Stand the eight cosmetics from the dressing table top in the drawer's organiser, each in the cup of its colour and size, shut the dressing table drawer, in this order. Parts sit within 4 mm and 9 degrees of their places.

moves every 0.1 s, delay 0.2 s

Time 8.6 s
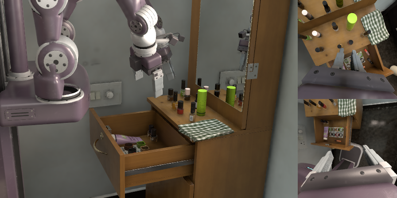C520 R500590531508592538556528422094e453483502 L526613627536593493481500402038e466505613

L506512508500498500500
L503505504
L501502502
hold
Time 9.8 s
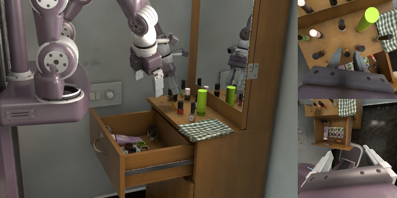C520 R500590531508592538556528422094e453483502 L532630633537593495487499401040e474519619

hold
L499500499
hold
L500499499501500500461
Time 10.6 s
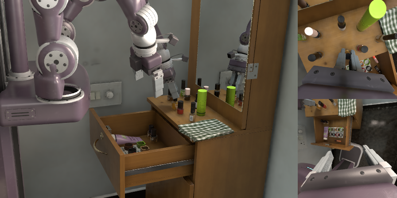C520 R500590531508592538556528422094e453483502 L532634633537593496488500401017e476523619

L499487499
L500475499
L498462498
L496453496
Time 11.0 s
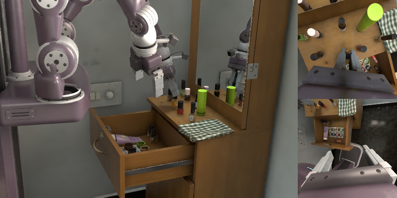C520 R500590531508592538556528422094e453483502 L532630633537593496488500401017e475521619

L489454488500503500500
L481462478500506500500
L473484469499507501500
L469509464499508501500
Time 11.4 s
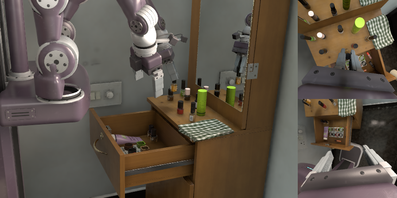C520 R500590531507592538556528422094e453483502 L529611630538592495485501401017e468506615

L473528467500508500500
L476539472500506500500
L480544478499505500500
L482548481500504500500
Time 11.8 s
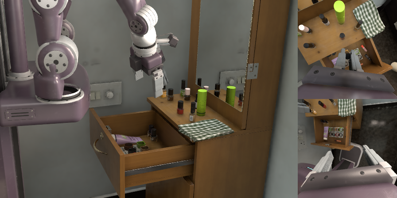C520 R500590531508592538556528422094e453483502 L517617615537593491474501403017e461504609

L484548483500504500500
L484548483500504500500
L486548485500504500500
L487548486500503499500
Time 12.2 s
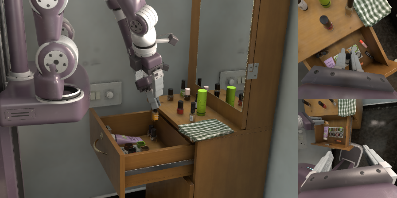C520 R500590531508592538556528422094e453483502 L510639607535593488468500405017e460521605

L491542490500502499500
L494535495
L496525497
L498515499
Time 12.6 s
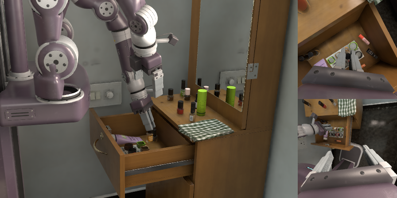C520 R500590531508592538556528422094e453483502 L505659602535593486463500407017e461540603

L500508500e506507501
L500503500e506503501
hold
hold
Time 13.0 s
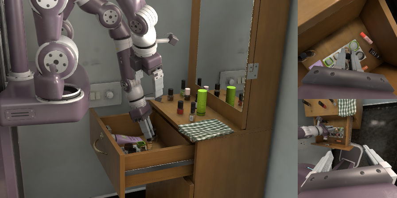C520 R500590531508592538556528422094e453483502 L505666601535593486464500407017e464546604

hold
L500504501
L500509502
L500509501e505508502
L500508500e505507501
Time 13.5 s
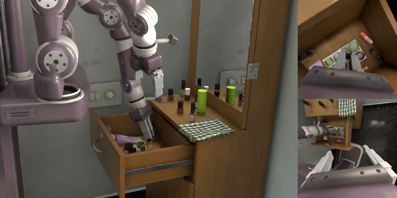C520 R500590531508592538556528422094e453483502 L505667602535593486464500407017e465547604

L500509500e505509501
L499510500
L499507500
L499504500500499500512
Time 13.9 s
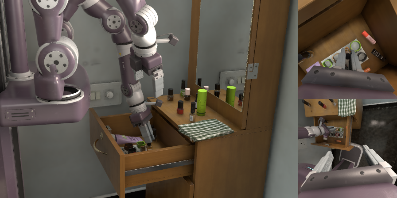C520 R500590531508592538556528422094e452484502 L505672602535593486464500407017e467551605

hold
L500500500
hold
L500497500e503497501
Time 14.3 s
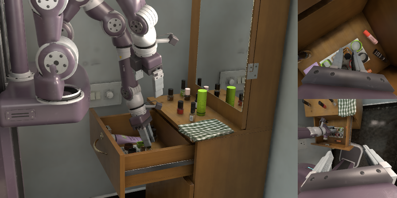C520 R500590531508592538556528422094e452484502 L505674602535593487464500407029e467554605

L500488499e503488501
Re504498501 L501478499500500500511e504478501
Re501501500 L506466500e504467500
L510456500500502500500
